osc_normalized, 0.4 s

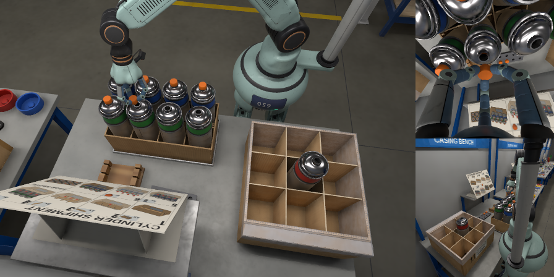R 302 -494 374, 18 -2 -98, 70 70 12, 22, tips 0 -19 146, 18 10 146, -16 9 146. Base. Camera 792 -156 1083, -47 -7 -88, -16 99 0

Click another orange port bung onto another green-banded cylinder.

[-0.044, 0.001, -0.112, 0.003, 0.019, 0.000, 0.91, 0.000, 0.000, 0.000, 0.000, 0.000, 0.000, 0.000, 0.000, 0.000, 0.000, 0.000, 0.000]
